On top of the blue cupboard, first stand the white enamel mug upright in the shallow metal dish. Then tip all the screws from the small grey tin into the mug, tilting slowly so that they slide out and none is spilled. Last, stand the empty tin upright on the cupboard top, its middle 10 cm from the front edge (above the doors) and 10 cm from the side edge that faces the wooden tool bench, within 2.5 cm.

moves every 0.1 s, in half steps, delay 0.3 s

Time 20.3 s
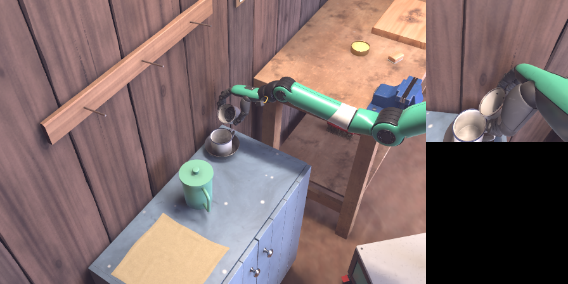C547 R500819579455589495437472573065t521515653i530600654m506601654

R490508490524490486500
R491506493524490489500
R490506490524488489500
R490504490524490489500
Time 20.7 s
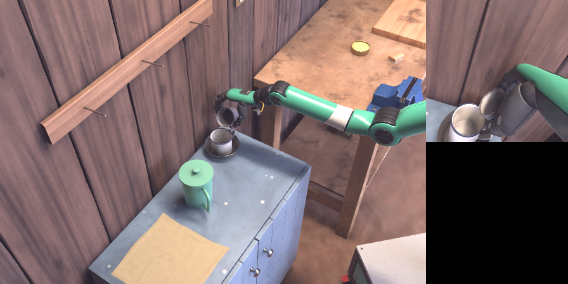C547 R498822578465593508429468563065t521515653i530600654m506601654

R490504490524490489500
R491504488524490489500
R493502489524490489500
R493502489523490490500
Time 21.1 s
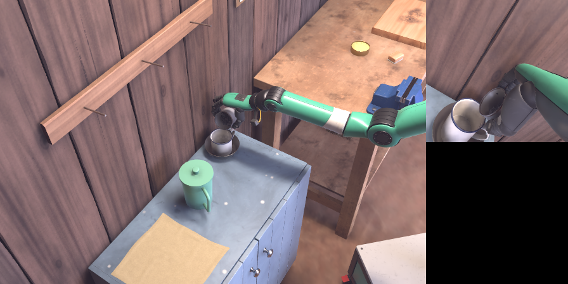C547 R496823577472593523422464551065t521515653i530600654m506600654

R493502489522492492500
R496504492521492493500
R496502492518492494500
R496502492518492494500
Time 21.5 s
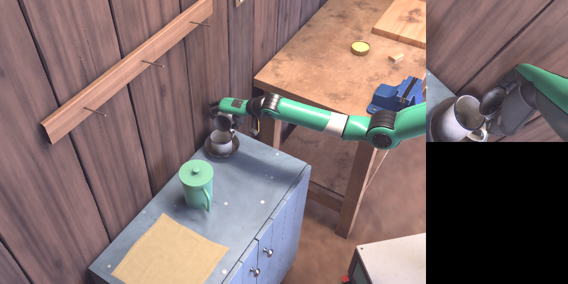C547 R494823575477590538415463538065t521515653i530600654m506600654

R495500491517494495500
R496502492514494496500
R498500493514494496500
R499500494512496497500
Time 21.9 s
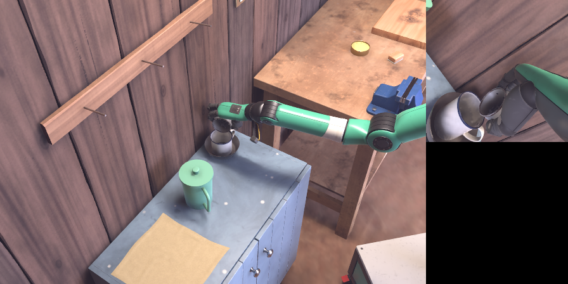C547 R494824574479584550411462527065t521515653i530600654m506600654

R498500493512496497500
R498502493512496497500
R498502493512494497500
R498502496512494497500
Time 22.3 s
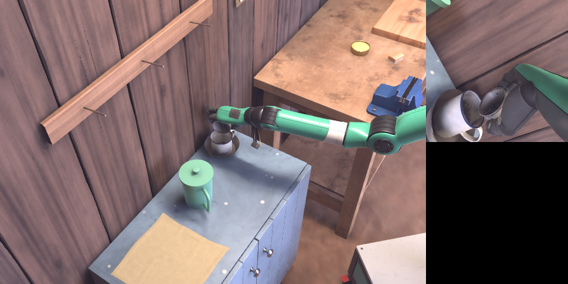C547 R493824573480579557409463519065t522515653i530600654m506600654

R498500496512496497500
R499502494512496497500
R501502493512496497500
R499502492512494497500
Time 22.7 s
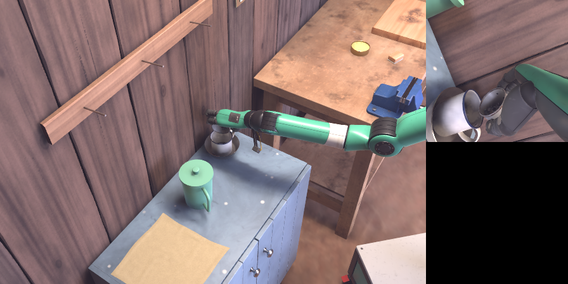C547 R492824572479574564408463512065t521515653i530600654m506600654

R498500493512494497500
R499500494512496497500
R498500493511496499500
R498500493513496500500
